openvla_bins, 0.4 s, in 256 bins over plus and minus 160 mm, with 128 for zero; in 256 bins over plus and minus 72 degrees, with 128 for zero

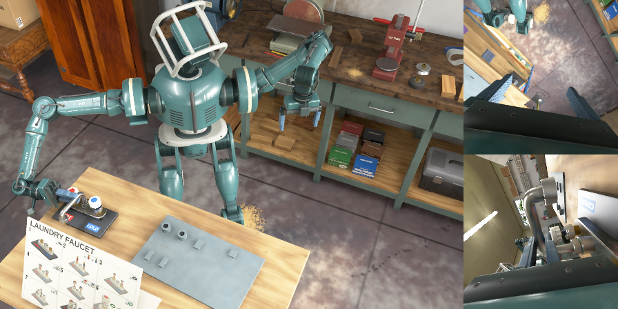R -562 155 1596, 97 17 -18, 2 68 73, 17. L 234 -105 1564, 1 69 72, 99 -12 11, 110. Base. Camera 1384, -1 -69 -72

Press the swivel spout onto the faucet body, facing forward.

128 129 129 128 128 128 75 128 128 128 128 128 128 255 128 128 128
